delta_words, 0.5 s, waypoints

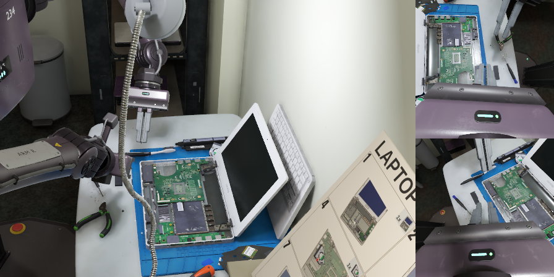R -173 798 971, 19 68 71, 96 1 -27, 13. L -132 791 1076, -7 76 -64, -100 -7 3, 4. Base. Camera 916, 2 59 81, 100 -4 0

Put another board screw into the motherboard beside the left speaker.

R right 5 down 39 near 16 tipnear 31 cw 1 tipleft 9 L right 21 down 34 away 21 tipaway 31 ccw 7 tipright 1 open 1 B500500500
